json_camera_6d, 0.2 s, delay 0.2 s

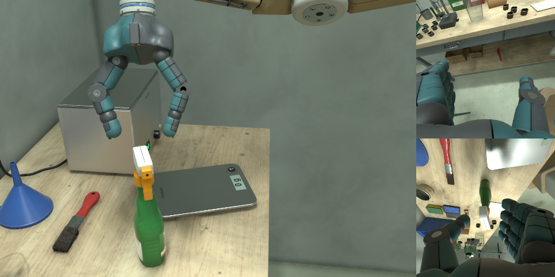R -112 -28 726, 4 100 6, 100 -4 6, 72, tips 0 -51 181, 43 46 184, 14 46 184, -14 46 184, -43 46 184. L 436 436 149, -78 52 35, 20 -32 93, 156, tips 0 97 180, 43 -93 183, 14 -93 183, -14 -93 183, -43 -93 183. Camera 573, -1 -88 -48
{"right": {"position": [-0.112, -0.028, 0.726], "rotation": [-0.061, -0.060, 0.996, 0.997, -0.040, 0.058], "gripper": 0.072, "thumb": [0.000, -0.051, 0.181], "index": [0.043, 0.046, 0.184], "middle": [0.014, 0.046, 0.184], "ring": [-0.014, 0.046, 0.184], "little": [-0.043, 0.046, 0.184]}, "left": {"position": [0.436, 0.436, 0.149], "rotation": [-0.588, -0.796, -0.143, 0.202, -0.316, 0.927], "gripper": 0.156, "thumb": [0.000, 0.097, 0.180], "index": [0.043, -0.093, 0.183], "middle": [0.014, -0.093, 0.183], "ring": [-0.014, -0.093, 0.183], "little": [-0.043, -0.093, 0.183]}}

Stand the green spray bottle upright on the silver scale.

{"right": {"position": [-0.110, 0.016, 0.709], "rotation": [-0.059, -0.061, 0.996, 0.998, -0.038, 0.057], "gripper": 0.037, "thumb": [0.000, -0.033, 0.181], "index": [0.043, 0.027, 0.184], "middle": [0.014, 0.027, 0.184], "ring": [-0.014, 0.027, 0.184], "little": [-0.043, 0.027, 0.184]}, "left": {"position": [0.436, 0.436, 0.149], "rotation": [-0.587, -0.797, -0.144, 0.201, -0.316, 0.927], "gripper": 0.156, "thumb": [0.000, 0.097, 0.180], "index": [0.043, -0.093, 0.183], "middle": [0.014, -0.093, 0.183], "ring": [-0.014, -0.093, 0.183], "little": [-0.043, -0.093, 0.183]}}
